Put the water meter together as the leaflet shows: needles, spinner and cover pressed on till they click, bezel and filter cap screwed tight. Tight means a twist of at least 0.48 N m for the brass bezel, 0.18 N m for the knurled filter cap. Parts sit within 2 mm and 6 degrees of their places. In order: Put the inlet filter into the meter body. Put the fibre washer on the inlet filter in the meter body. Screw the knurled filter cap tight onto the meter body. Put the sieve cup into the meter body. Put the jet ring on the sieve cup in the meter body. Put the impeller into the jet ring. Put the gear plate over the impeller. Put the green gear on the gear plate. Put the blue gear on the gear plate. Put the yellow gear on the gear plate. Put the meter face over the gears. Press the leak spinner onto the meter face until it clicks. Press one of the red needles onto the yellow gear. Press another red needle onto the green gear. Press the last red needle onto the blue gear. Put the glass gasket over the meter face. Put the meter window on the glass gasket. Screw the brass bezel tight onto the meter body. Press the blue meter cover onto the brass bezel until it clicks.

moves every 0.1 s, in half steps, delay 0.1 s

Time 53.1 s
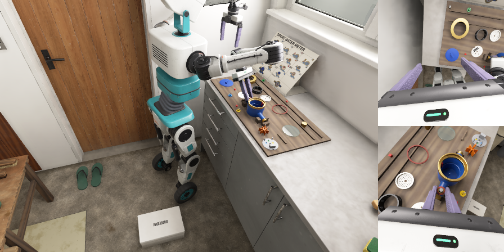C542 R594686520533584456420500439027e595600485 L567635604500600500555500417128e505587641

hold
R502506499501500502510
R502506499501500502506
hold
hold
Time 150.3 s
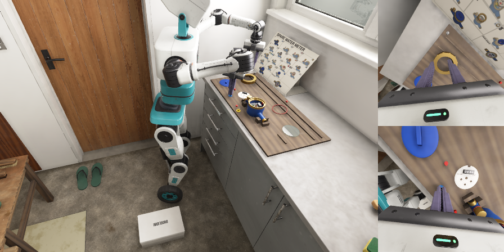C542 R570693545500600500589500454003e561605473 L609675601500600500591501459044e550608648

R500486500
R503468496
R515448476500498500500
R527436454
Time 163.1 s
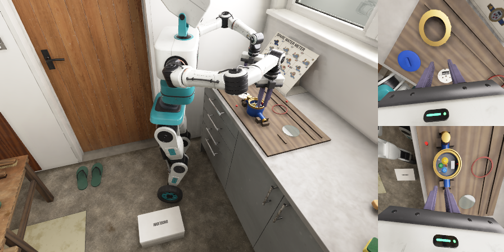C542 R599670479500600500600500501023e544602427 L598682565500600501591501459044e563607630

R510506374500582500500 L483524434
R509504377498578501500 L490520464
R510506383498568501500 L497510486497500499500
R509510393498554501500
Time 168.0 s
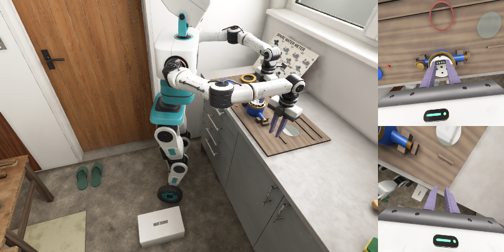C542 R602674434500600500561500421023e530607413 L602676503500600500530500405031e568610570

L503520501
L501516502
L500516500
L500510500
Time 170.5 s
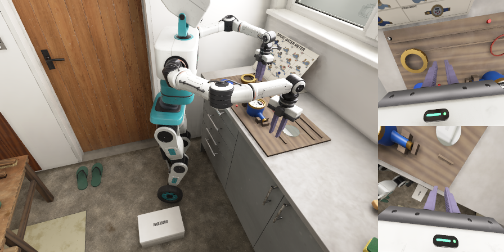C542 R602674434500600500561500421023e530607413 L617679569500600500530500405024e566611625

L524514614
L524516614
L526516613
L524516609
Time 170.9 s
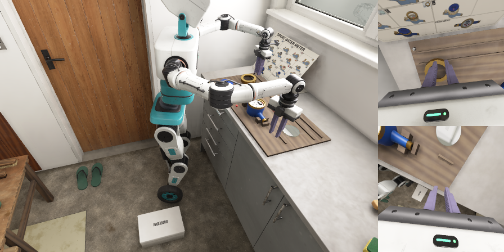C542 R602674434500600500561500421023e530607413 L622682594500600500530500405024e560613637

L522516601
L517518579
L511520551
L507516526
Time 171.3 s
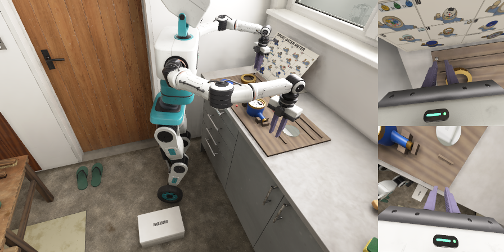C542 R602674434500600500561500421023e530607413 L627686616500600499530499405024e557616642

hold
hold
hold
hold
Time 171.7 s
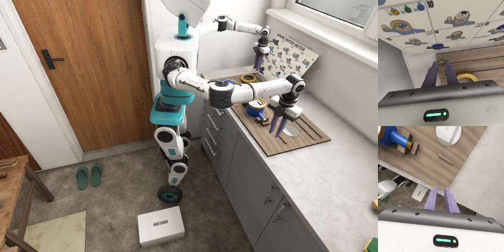C542 R602674434500600500561500421023e530607413 L628688619500600500530500405024e556617642

hold
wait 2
L498510496500484500500
L497522495500470500500
L496534497500466500500
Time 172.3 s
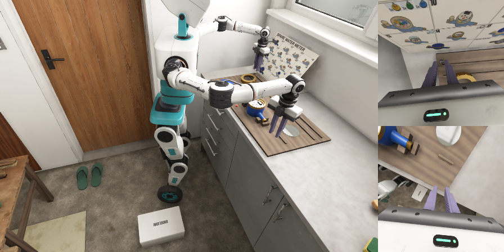C542 R602674434500600500561500421023e530607413 L628690618500600500538500407024e556617642

L499534498500468500500
L500526500500478500500
L500512500
L500504500
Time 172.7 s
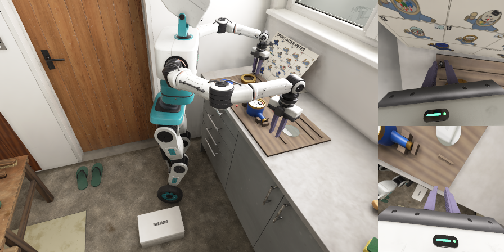C542 R602674434500600500561500421023e530607413 L627696618500600500555500416024e557620642

hold
hold
L500500500498500501484
hold
hold
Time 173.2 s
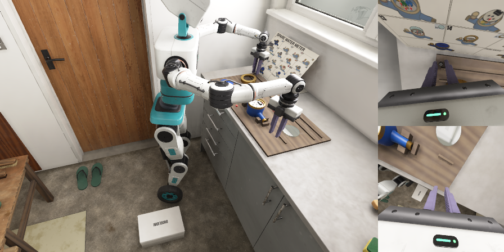C542 R602674434500600500561500421023e530607413 L627696618500600500555500416024e557620642

hold
hold
L500500500500500500496
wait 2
L500482500e498486501
L498464492500502500500e498480501
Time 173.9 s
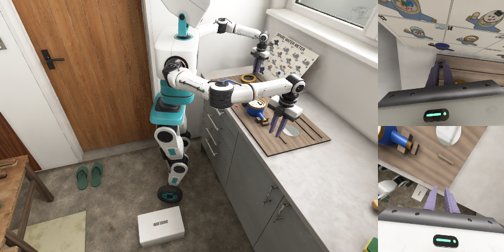C542 R602674434500600500561500421023e530607413 L627696618500600499555500416012e557620642

L492450464e502472495
Re498500501 L484446432500504500500e508474489
L478452403501506502500e512480480
L473468385501508502500e520484469
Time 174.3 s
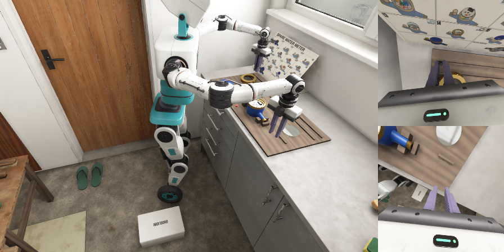C542 R602675434500600500561500421023e530607413 L626686611500600500553500415012e557615641

L472482379500508500500e526484459
L472482379498508501500
L472482379498508501500
L472482379498508501500
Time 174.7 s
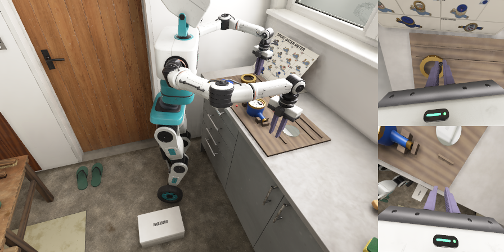C542 R602675434500600500561500421023e530606413 L619681585500600500548500412012e562611633

L472484379498510501500
L472484379498510501500
L472482379500510500500
L472482379499510498500
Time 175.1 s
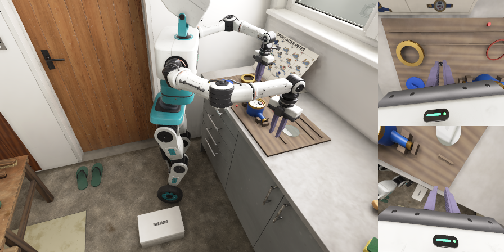C542 R602674434500600500561500421023e530606413 L613677559499600500542500409012e568609618

L472484379497508499500e514484411
L473484381498508501500
L473484381500508500500
L472484379499508498500
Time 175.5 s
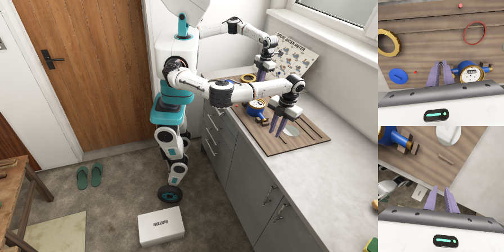C542 R602674434500600500561500421023e530606413 L607673532499600500536500407012e571607598

L473486385497506499500
L474490396497506499500
L483500425
L492508455
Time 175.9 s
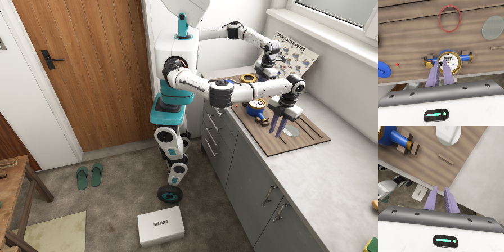C542 R602674434500600500561500421023e530606413 L601670507499600500531500405012e569606575

L497508481
hold
hold
hold
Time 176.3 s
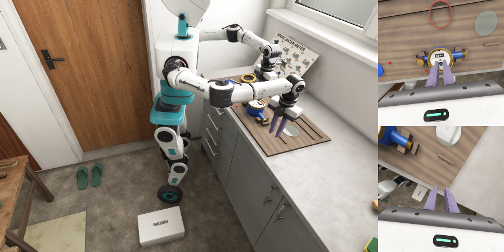C542 R602674434500600500561500421023e530606413 L599672501500600499531500405012e567607570

L501512502
L499522503500502500500
L499526503
L499524503
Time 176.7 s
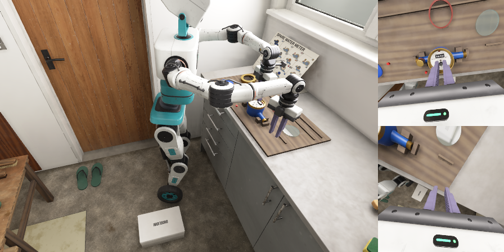C542 R602674434500600500561500421023e530606413 L599674502499600499530500405012e568608570

L501522502
L500518500
L500516500
L500514500
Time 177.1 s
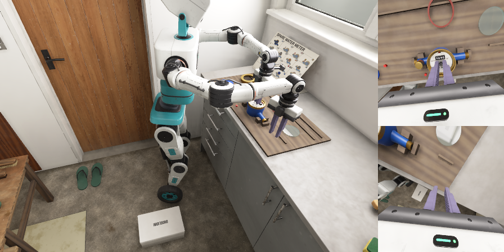C542 R602674434500600500561500421023e530606413 L599679502499600499530499405012e568611571

hold
hold
hold
L500508500
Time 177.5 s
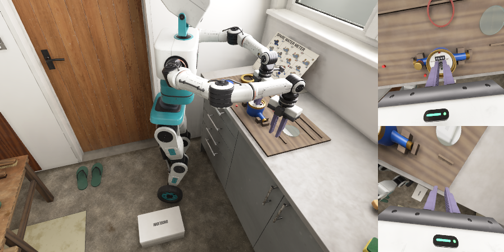C542 R602674434500600500561500421023e530606413 L599680502500600499530499405012e568611571

L500514500
L500516500
L500520500
L500522500
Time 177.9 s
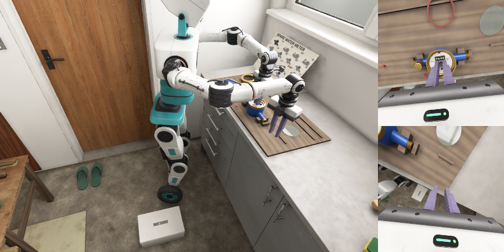C542 R602674434500600500561500421023e530606413 L599680502500600499530499405012e568612571

hold
L500516500
L500512500
L500508500
L500504500
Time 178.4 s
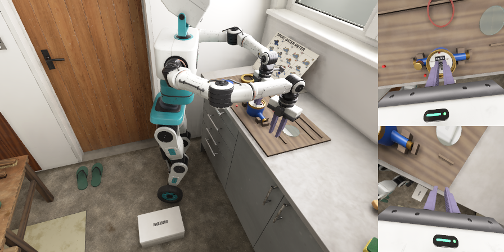C542 R602675434500600500561500421023e530606413 L599680502500600499530499405012e568612571

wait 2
L500508500
L500512500
L500514500
L500518500
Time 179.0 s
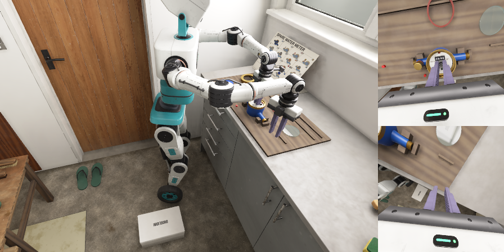C542 R602674434500600500561500421023e530606413 L599680502500600499530499405012e568612571

L500522500
L500524500
L500528500
L500530500
L500532500
L500530500
L500524500
L500516500
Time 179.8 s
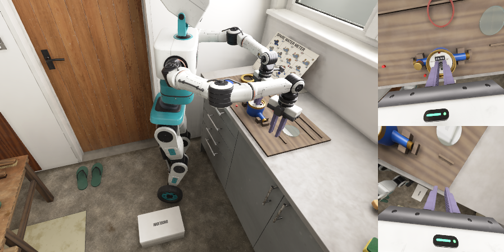C542 R602674434500600500561500421023e530606413 L599680502500600499530499405012e568612570

L500510500
L500504500
hold
L498504501
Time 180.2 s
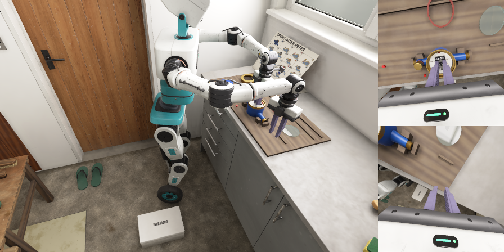C542 R602674434500600500561500421023e530606413 L599680502500600499530499405012e568612571

hold
hold
L501508502
L500512500
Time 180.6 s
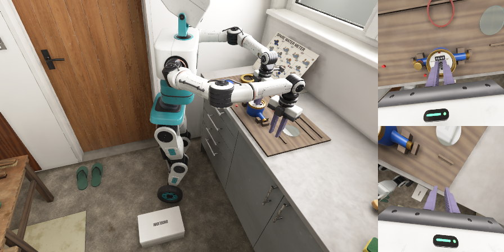C542 R602674434500600500561500421023e530606413 L599680502500600499530499405012e568612571

L500516500
L500518500
L500522500
L500526500
L500530500
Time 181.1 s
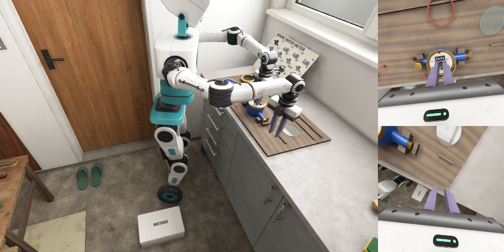C542 R602674434500600500561500421023e530606413 L599680502500600499530499405012e568612571

L500534500
L500538500
L500540500
hold
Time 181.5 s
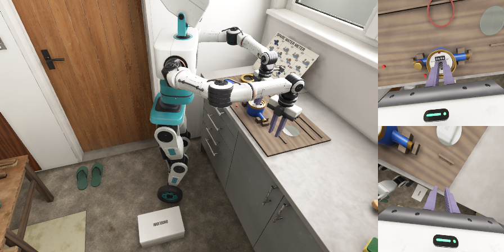C542 R602674434500600500561500421023e530606413 L599680502500600499530499405012e568612570

hold
L500532500
L500522500
L500512500
L500504500
hold
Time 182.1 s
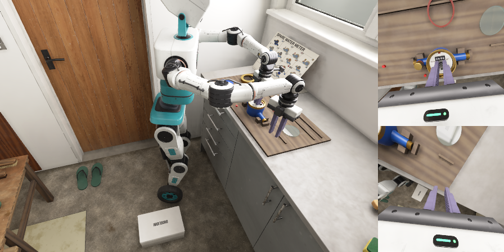C542 R602674434500600500561500421023e530607413 L599680502500600499530499405012e568612571

hold
L498504501503500501510
L500504500503500501504
L500502500
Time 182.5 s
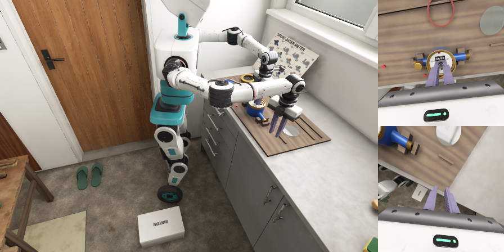C542 R602674434500600500561500421023e530606413 L599680502500600500530500405012e568612570

L500496500
L500490500500500500494
hold
hold
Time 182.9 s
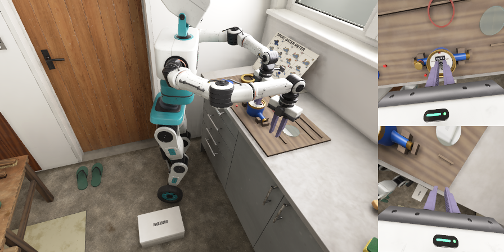C542 R602674434500600500561500421023e530606413 L599679502499600500530500405012e568611570

L500502500
L500506500
hold
L500506500
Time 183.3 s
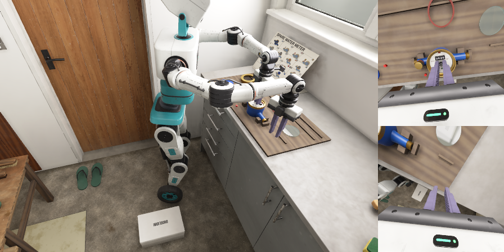C542 R602674434500600500561500421023e530606413 L599679502499600500530500405012e568611570

hold
hold
L500502500500500500510
L500502500500500500505
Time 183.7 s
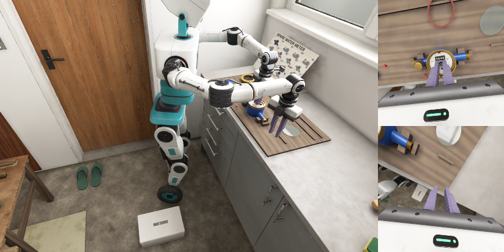C542 R602674434500600500561500421023e530606413 L599680502499600500530500405012e568611570

hold
hold
hold
hold
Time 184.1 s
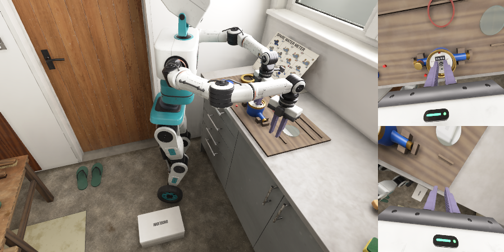C542 R602674434500600500561500421023e530606413 L599680502499600500530500405017e568612570

hold
L500494500
L500490500
L500492500
hold
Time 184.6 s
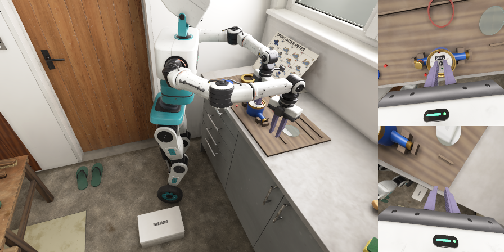C542 R602674434500600500561500421023e530606413 L599679502499600500530500405017e568611570

hold
L500500500500500500490
hold
hold
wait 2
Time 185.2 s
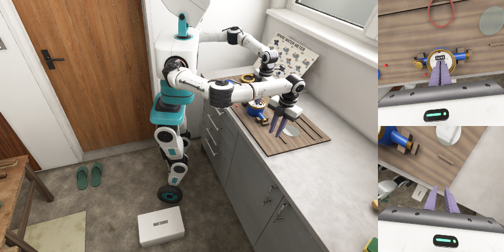C542 R602674434500600500561500421023e530606413 L599678502499600500530500405003e568611570

hold
L500502500
L500506500
L500508500
L500508500
L500508500
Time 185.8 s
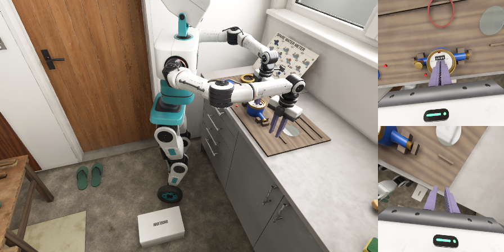C542 R602674434500600500561500421023e530606413 L599679502500600500530500405003e568611570

hold
hold
L500512500
L500516500
L498522501
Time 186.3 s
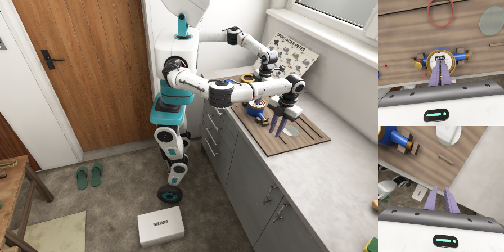C542 R602674434500600500561500421023e530606413 L599679502500600500530500405003e568611570

L499526503
L499526503
hold
L498520501
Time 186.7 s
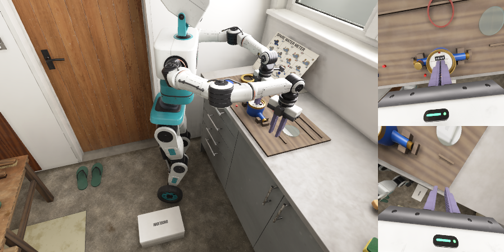C542 R602674434500600500561500421023e530606413 L599679502500600499530499405003e568611570

L499514503
L501510502
L500508500
hold
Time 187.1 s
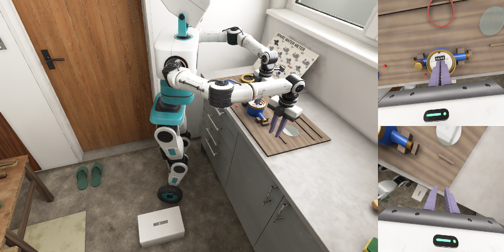C542 R602675434500600500561500421023e530606413 L599679502500600500530500405003e568611570

L498508501
hold
hold
R516508505500510500500 L500494500
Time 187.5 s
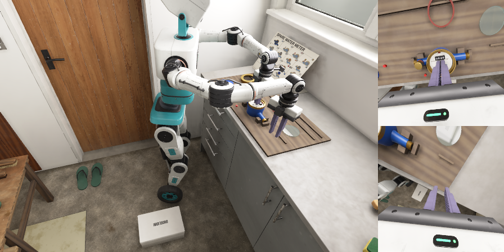C542 R602674434500600500561500421023e530606413 L599679502500600500530500405003e568611570

R535516511500524500500 L503482505
R561526517500552500500 L519472526
R581534525500578500500 L535470554
R590540529499590498500 L551478575
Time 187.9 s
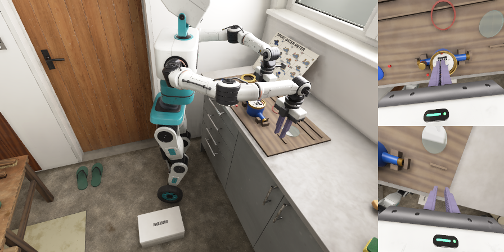C542 R612678436499600500536501407023e537607418 L602675506500600500530500405003e568610572

R589542527497586499500 L559488586
R564538518497562499500 L562494591
R538530512499536498500 L562496591
R517516502498516496500 L561494592
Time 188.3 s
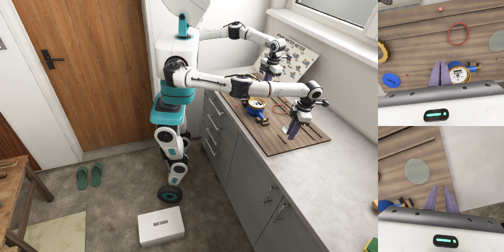C542 R628687441499600500483500401023e553614437 L615672525499600500530500405003e571608584

L559494589
R502500499499500498500 L557496585502500499500
L551496575
L538498554
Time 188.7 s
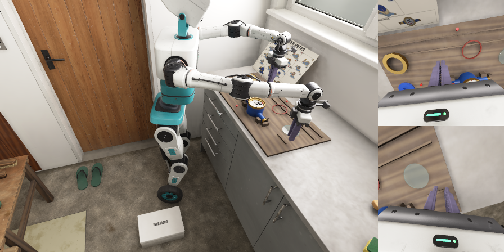C542 R629688442500600500479500402023e554615440 L628671543499600500530500405003e572609592

L522498533
L510500515
hold
hold
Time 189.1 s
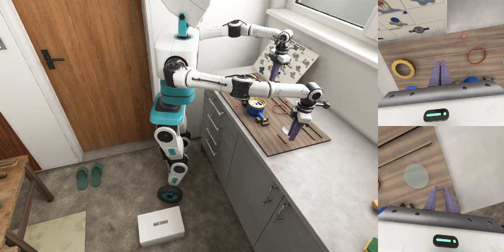C542 R629688442500600500479500402023e554615439 L632671550499600500530501405003e572609594

hold
B500500503
B500500513
B500500528
R502500504 L500500504 B500500542
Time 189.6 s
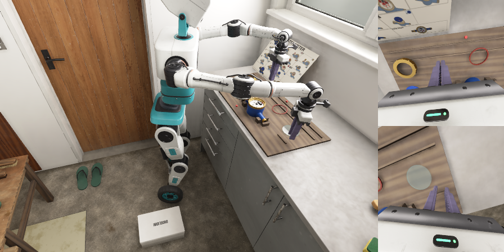C542 R631688445500600500482500402023e556615441 L631671554500600501532501405003e571609595

R503500505 B500500554
B500500563
R499500503 L499500503 B500500569
R499500503 B500500572
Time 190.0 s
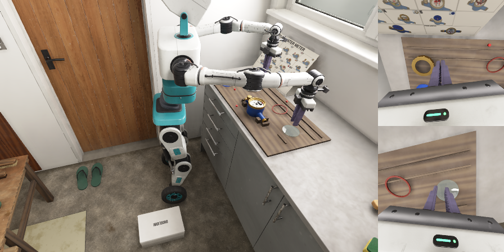C542 R645688474500600500499500400023e570616455 L626671580500600501548501412003e560609609

B500500572
B500500569
B500500562
B500500552
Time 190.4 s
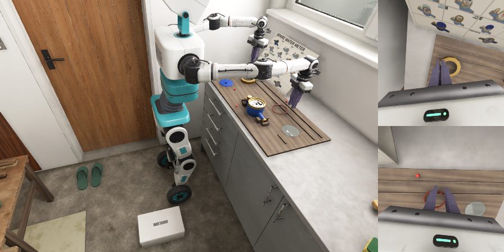C542 R654688511500600499520499402023e585616477 L613671611500600500566500425003e542609626

R501500497 L501500497 B500500540
B500500527
R501500497 L501500497 B500500513
R502500495 L503500496
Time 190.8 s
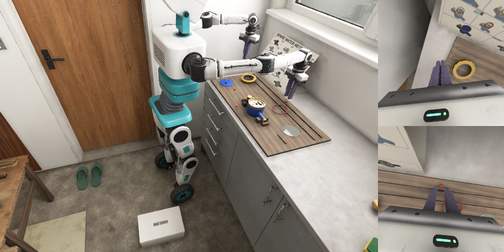C542 R656688530500600499531499405023e592616491 L604671625500600500574500432003e530609633

hold
hold
L498500501
hold
